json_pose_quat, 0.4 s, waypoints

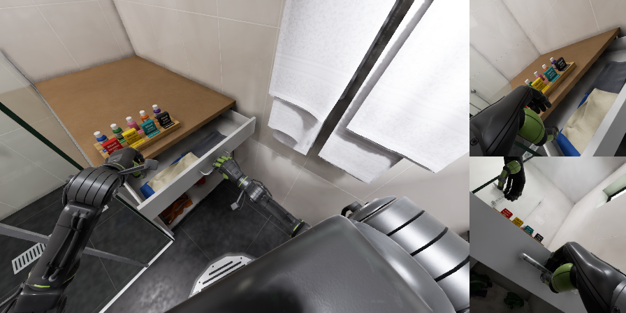R 514 -134 733, 82 37 -43, 38 18 90, 0, tips 16 40 124, 21 53 124, 5 51 125, -12 56 121, -28 55 110. L 504 120 882, 31 -8 -95, -95 0 -31, 41, tips 15 -19 124, 21 -75 126, 4 -75 126, -12 -76 122, -27 -77 109. Base. Head -25 50. Camera 90 -33 1310, 58 -27 -77, -42 -91 0
{"right": {"position": [0.514, -0.134, 0.733], "rotation": [0.292, 0.454, 0.712, 0.449], "gripper": 0.000, "thumb": [0.016, 0.040, 0.124], "index": [0.021, 0.053, 0.124], "middle": [0.005, 0.051, 0.125], "ring": [-0.012, 0.056, 0.121], "little": [-0.028, 0.055, 0.110]}, "left": {"position": [0.504, 0.120, 0.882], "rotation": [0.083, -0.693, 0.703, -0.139], "gripper": 0.041, "thumb": [0.015, -0.019, 0.124], "index": [0.021, -0.075, 0.126], "middle": [0.004, -0.075, 0.126], "ring": [-0.012, -0.076, 0.122], "little": [-0.027, -0.077, 0.109]}, "base": [0.000, 0.000, 0.000], "head": [-0.437, 0.872]}

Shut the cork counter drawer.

{"right": {"position": [0.634, -0.080, 0.732], "rotation": [0.291, 0.454, 0.710, 0.453], "thumb": [0.018, 0.065, 0.112], "index": [0.020, 0.042, 0.119], "middle": [0.005, 0.046, 0.122], "ring": [-0.012, 0.053, 0.120], "little": [-0.027, 0.052, 0.109]}, "left": {"position": [0.505, 0.121, 0.882], "thumb": [0.015, -0.019, 0.125], "index": [0.021, -0.074, 0.126], "middle": [0.004, -0.074, 0.126]}, "head": [-0.440, 0.872]}
